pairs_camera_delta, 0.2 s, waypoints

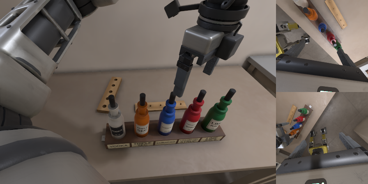R 324 -66 65, 0 71 71, 81 42 -42, 110. L 134 -30 315, 0 70 71, 77 -46 44, 110. Base. Head 36 45. Camera 1302, 0 -71 -71

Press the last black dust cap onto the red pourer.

R: position x=+1 y=+0 z=+0 | L: position x=-9 y=+3 z=-5 rotation rx=-0.6 ry=-0.2 rz=+0.1 grip=+1 | base forward=+0 left=+0 turn_left=+0.0 | head pan=-0.1 tilt=-0.1
